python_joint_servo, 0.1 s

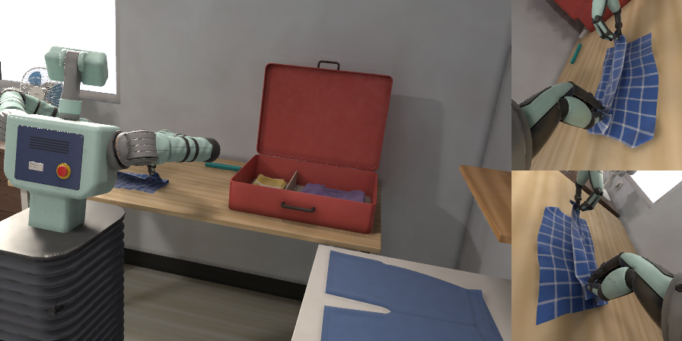R joints 80 46 -70 95 80 -59 41, 571 -42 67, 0 0 -100, 70 71 0, 0, tips 14 37 102, 18 48 105, 3 48 104. L joints 96 67 -100 99 98 -31 17, 572 178 68, 0 0 -100, -71 70 0, 0, tips 11 -40 102, 18 -46 105, 4 -44 103. Torso joints 188. Base. Camera -1209 -915 748, 93 22 -31, 25 -96 8
right.servo_j([1.395, 0.811, -1.221, 1.656, 1.404, -1.031, 0.717])
right.gripper.move(0.000)
right.move_thumb(0.014, 0.037, 0.102)
right.move_index(0.018, 0.048, 0.105)
right.move_middle(0.003, 0.048, 0.104)
left.servo_j([1.681, 1.172, -1.751, 1.725, 1.707, -0.544, 0.300])
left.gripper.move(0.000)
left.move_thumb(0.011, -0.040, 0.102)
left.move_index(0.018, -0.046, 0.105)
left.move_middle(0.004, -0.044, 0.103)
torso.move(0.188)
base.move(0.000, 0.000, 0.000)

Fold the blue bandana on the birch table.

right.servo_j([1.364, 0.819, -1.230, 1.705, 1.351, -1.026, 0.763])
right.move_thumb(0.016, 0.058, 0.091)
right.move_index(0.017, 0.030, 0.096)
right.move_middle(0.004, 0.041, 0.101)
left.servo_j([1.665, 1.183, -1.771, 1.775, 1.600, -0.514, 0.385])
left.move_thumb(0.016, -0.060, 0.090)
left.move_index(0.016, -0.029, 0.096)
left.move_middle(0.004, -0.038, 0.100)
